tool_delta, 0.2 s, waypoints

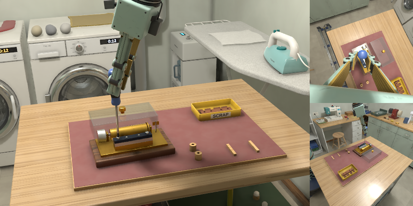R -112 409 1041, -32 94 13, 29 -3 96, 32. Camera 652, -1 41 91, 100 3 0

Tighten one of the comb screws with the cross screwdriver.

R500499502494499518468
